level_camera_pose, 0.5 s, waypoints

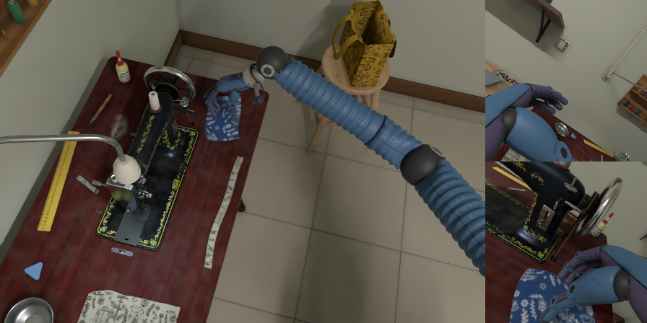R 7 1121 781, -8 97 -21, -95 -1 31, 54, tips 15 7 144, 23 76 142, 6 76 142, -11 77 138. L -31 812 -60, -29 15 95, 96 4 29, 116, tips 15 27 139, 23 -111 142, 6 -111 142, -11 -111 137. Camera 1929, 4 87 49, 100 -5 0
R502780445492597479405499531054t500500500i500500500m500500500r500500500 L492703235471515595596504529116t500500500i500500500m500500500r500500500

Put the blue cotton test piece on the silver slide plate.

R500787451494598480404500527054r500501500 L493703235471515595596504528116
